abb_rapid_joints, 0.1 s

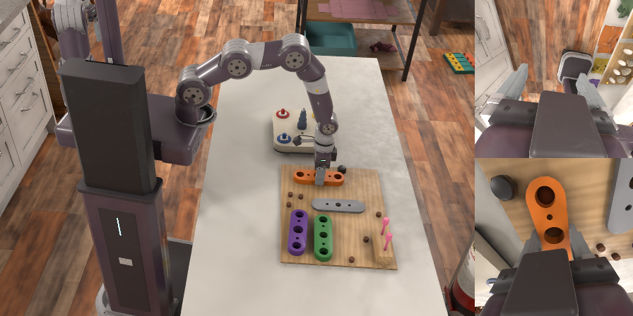R joints 79 53 16 91 -1 20 4, 137 -594 30, -1 0 -100, -99 -14 1, 54. L joints 24 18 18 90 0 55 -24, 435 353 288, 0 0 -100, 0 -100 0, 94. Torso joints 732. Base. Camera -1220 -594 1219, 75 16 -64, 22 -98 1
T_ROB_R: MoveAbsJ [79.2,52.7,16.0,91.3,-0.9,20.1,3.7], vmax, fine, tool0;
T_ROB_R: g_MoveTo 53.6;
T_ROB_L: MoveAbsJ [23.8,17.5,17.5,89.7,0.0,55.4,-23.8], vmax, fine, tool0;
T_ROB_L: g_MoveTo 94.0;
Set_torso [732.1];
Set_base [0.0,0.0,0.0];

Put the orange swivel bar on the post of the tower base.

T_ROB_R: MoveAbsJ [79.0,51.6,15.9,91.9,-0.9,20.6,4.4], vmax, fine, tool0;
T_ROB_R: g_MoveTo 45.1;
Set_base [0.0,0.2,0.0];
